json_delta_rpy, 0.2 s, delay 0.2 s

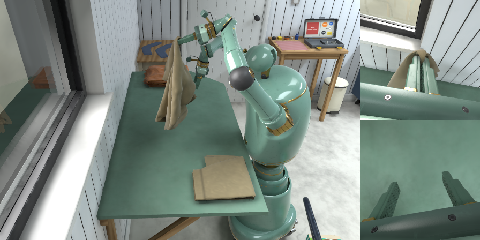R 424 -272 242, 26 0 -97, 1 -100 0, 72. L 523 39 607, 94 0 -34, 1 -100 0, 3. Base. Camera 554 1319 1039, -2 -83 -55, -100 2 0

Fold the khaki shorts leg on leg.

{"left": {"grip": 0.04}}
